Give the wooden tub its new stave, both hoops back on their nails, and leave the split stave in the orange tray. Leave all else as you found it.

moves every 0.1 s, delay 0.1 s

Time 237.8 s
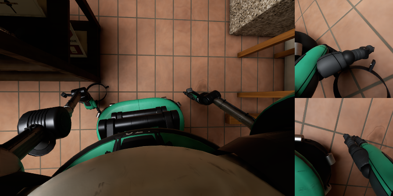C594 R576689234474573437529568567030t556604574i527643597m504653602r483645598l461623585e607566206 L416721240501597526498474597003t597460587i522445623m507438627r489453614l460378585e433591227 E492562

Lt504516497
Lt502513498m499513495
Lt501511499
Lt500508500
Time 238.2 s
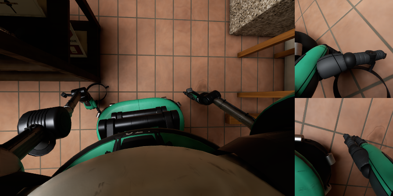C594 R576689234474573437529568567030t556604574i527643597m504653602r483645598l461623585e607566206 L416721240501597526498474597024t604481584i522445622m506438627r489453614l460378585e433591227 E492562

Lt499505501
Lt498502502m500513494
Lt498501502i500504499m500514494
Lt498501502
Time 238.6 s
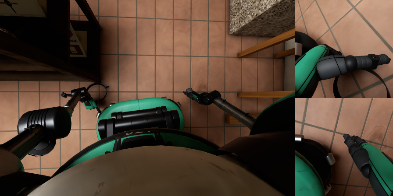C594 R576689234474573437529568567030t556604574i527643597m504653602r483645598l461623585e607566206 L416721240501597526498474597031t604488585i522445622m506439627r489453614l460378585e433591227 E492562

Lt497495502
Lt490499510m498515494
Lt487500513i499503499m498515493
Lt487503512
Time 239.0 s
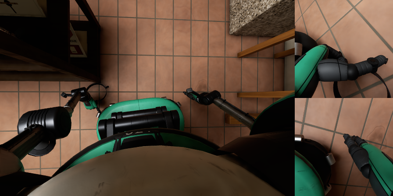C594 R576689234474573437529568567030t556604574i527643597m504653602r483645598l461623585e607566206 L416721240501597526498474597028t599486589i523446623m507439627r489453614l460378585e433591227 E492562

Lt487504511
Lt486504510
Lt485504510i500502500
Lt485503509
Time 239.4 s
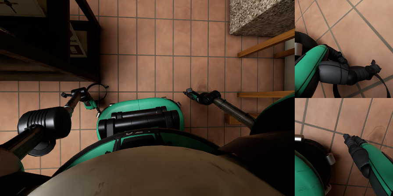C594 R576689234474573437529568567030t556604574i527643597m504653602r483645598l461623585e607566206 L416721240501597526498474597033t582490605i523446623m506439626r489453614l460378585e433591227 E492562

Lt484502508
Lt484502508
Lt484502507m500515493
Lt483501506
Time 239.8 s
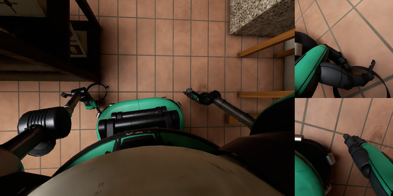C594 R576689234474573437529568567030t556604574i527643597m504653602r483645598l461623585e607566206 L416721240501597526498474597036t562494616i523446623m506439626r489453614l460378585e433591227 E492562

Lt483500505i500502500m499516493
Lt483500504i500501500m499516492
Lt492500501
Lt482499502
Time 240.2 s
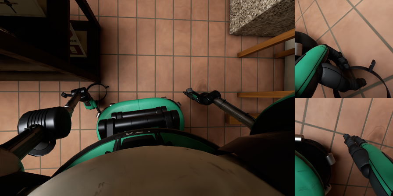C594 R576689234474573437529568567030t556604574i527643597m504653602r483645598l461623585e607566206 L416721240501597526498474597038t541495623i523445624m506439626r489453614l460378585e433591227 E492562

Lt482499501
Lt481499501
Lt489499500
Lt494499500i500501500
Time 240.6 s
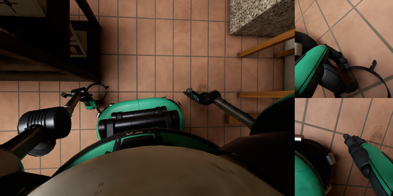C594 R576689234474573437529568567030t556604574i527643597m504653602r483645598l461623585e607566206 L416721239501597525498475597036t521494625i523445624m508440626r489453614l460378585e433591227 E492562

hold
Lm497514493
hold
Lm498514493
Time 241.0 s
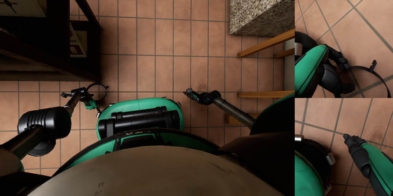C594 R576689234474573437529568567030t556604574i527643597m504653602r483645598l461623585e607566206 L416721240501597526498474597036t515493625i524445624m507440626r489453614l460378585e433591227 E492562

Li500502500m500513494
hold
hold
Lr499487506
Lm499513494
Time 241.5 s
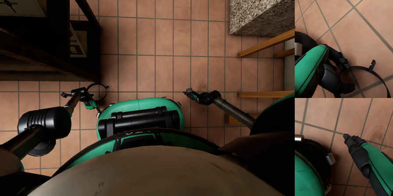C594 R576689234474573437529568567030t556604574i527643597m504653602r483645598l461623585e607566206 L416721240501597526498474597036t515493625i524445625m506440625r489453614l460378585e433591227 E492562

Lr499487506
Lr499488503
Lm500512495
hold
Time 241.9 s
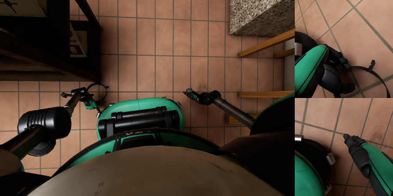C594 R576689234474573437529568567030t556604574i527643597m504653602r483645598l461623585e607566206 L416721240501597526498474597036t515493625i524445625m505440625r488438621l460378585e433591227 E492562

hold
Li500503499m500512495
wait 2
L500500509
hold
L500500508m500511495
L500500507
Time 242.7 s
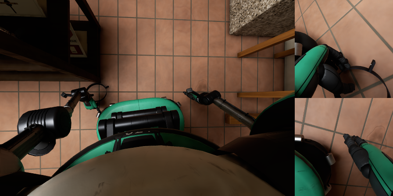C594 R576689234474573437529568567030t556604574i527643597m504653602r483645598l461623585e607566206 L416721240501597526498474597036t515493625i525445625m506439626r487432621l460378585e433591227 E492562

L500501506
L500501505m499511495
L500501505
hold
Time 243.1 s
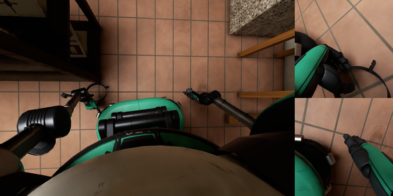C594 R577689234474573437529568567030t556604574i527643597m504653602r483645598l461623585e607566206 L416722239501596526498474596035t515493625i525445624m506440625r487432621l460378585e433590227 E492562

L500500505
L500500505i500502500m500509496
Li500503500
Lm500509496
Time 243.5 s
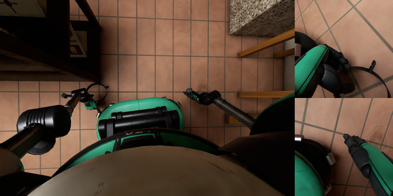C594 R577689234474573437529568567030t556604574i527643597m504653602r483645598l461623585e607566206 L416722239501596527498473596035t515493625i525446624m506441625r487432621l460378585e433590228 E492562

L500500505i499503499
hold
hold
hold
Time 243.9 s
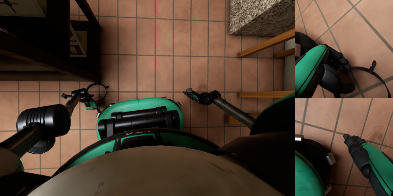C594 R576689234474573437529568567030t556604574i527643597m504653602r483645598l461623585e607566206 L416722239501596527498473596034t515493625i525447624m506442624r487432621l460378585e433590229 E492562

Li495513494m498513493r500508501
Lr500509499
Lr500510499
Li499507497m501508496r501511497
Lm502506497r501510497
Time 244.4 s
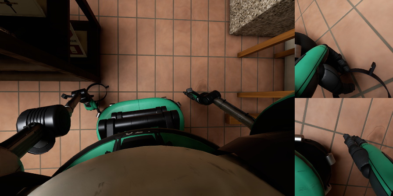C594 R576689234474573437529568567030t556604574i527643597m504653602r483645598l461623585e607566206 L416722238501597526498474597029t515493625i521452622m503447621r487442621l460378585e433590228 E492562

Lr501507498
Lm501506497
Li499506497
hold
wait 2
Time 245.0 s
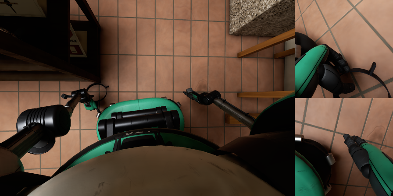C594 R576689234474573437529568567030t556604574i527643597m504653602r483645598l461623585e607566206 L416722238501597526498474596029t515493625i522452622m504447621r488450618l460378585e433590228 E492562

hold
L501499507
L501499506
L501500505
L500500504
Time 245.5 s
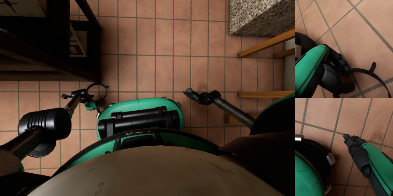C594 R577689234474573437529568567030t556604574i527643597m504653602r483645598l461623585e607566206 L416722238501596527498473596028t515493625i522453622m504447621r488450618l460378585e433591226 E492562

hold
Lm500506497
L500500504m500507496
hold
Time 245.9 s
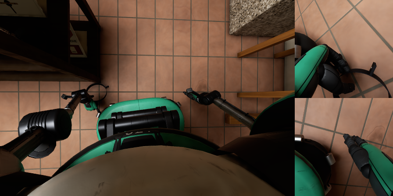C594 R577689234474573437529568567030t556604574i527643597m504653602r483645598l461623585e607566206 L416722238501596527498473596027t515493625i521454622m504448621r488450618l460378585e434591225 E492562

Lm500507496
hold
Lm501507496
Li499505496m503512491r500504496
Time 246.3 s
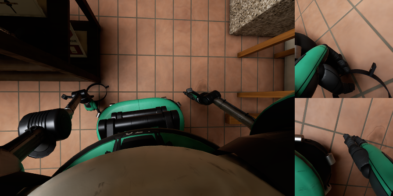C594 R576689234474573437529568567030t556604574i527643597m504653602r483645598l461623585e607566206 L416722237501596527498473596025t515493625i521455621m503450619r488450618l460378585e434591225 E492562

Li499502498
Li499499499m502511491
Li499497499m501511491
Li499496500m500510492
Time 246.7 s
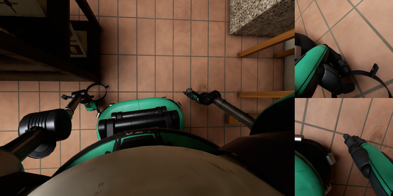C594 R576689234474573437529568567030t556604574i527643597m504653602r483645598l461623585e607566206 L416722237501596527498473596022t515493625i520456619m505456613r488454614l460378585e434591225 E492562

Li500501498
Li501504498m500505497
hold
hold
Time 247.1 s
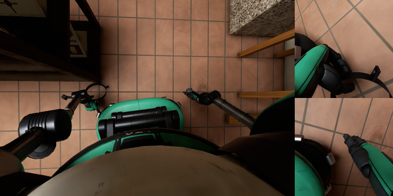C594 R576689234474573437529568567030t556604574i527643597m504653602r483645598l461623585e607566206 L416722237501596527498473596018t515493625i520457617m505462606r488454614l460378585e433591225 E492562

hold
Li499501499m500497506
Li499502498m500492508
Lm500489509
Li500504497m501489509
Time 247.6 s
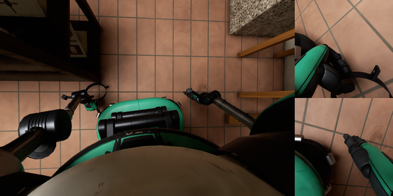C594 R576689234474573437529568567030t556604574i527643597m504653602r483645598l461623585e607566206 L416722237501596527498473596019t515493625i520457617m505460608r488454614l460378585e433591225 E492562

Li501506496m501490508
Li501508495m500496505
Li501509495m499502502
Li501508496m499504501
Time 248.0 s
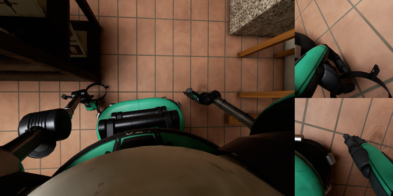C594 R576689234474573437529568567030t556604574i527643597m504653602r483645598l461623585e607566206 L416722238501596527498473596025t515493625i519458615m506448618r488454614l460378585e433591225 E492562

Li500507498m500503502
Li500504500
Li500501501
Li500499501
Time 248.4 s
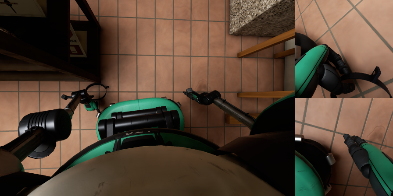C594 R576689234474573437529568567030t556604574i527643597m504653602r483645598l461623585e607566206 L416722237501596527498473596022t515493625i520461615m505451621r488454614l460378585e433591225 E492562

Li501498501
Li501498499
Li501498499m499502499
Li500500498m499503498
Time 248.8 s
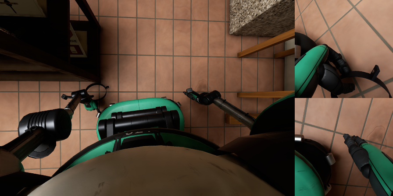C594 R577689234474573437529568567030t556604574i527643597m504653602r483645598l461623585e607566206 L416722238501596527498473596025t515493625i521457617m505450621r488454614l460378585e433591225 E492562

Li499503498m499505497r501500500
Li499506497m500506497
Li499505499m501507497r501501501
Li500505499
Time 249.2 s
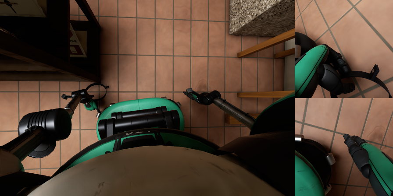C594 R577689234474573437529568567030t556604574i527643597m504653602r483645598l461623585e607566206 L416722238501596527498473596024t515493625i520457615m504452620r489454614l460378585e434591225 E492562

Li500505499m501504499r499500500
Li500504500m501502500
Li500502500m501499500
Li500501500m501497501
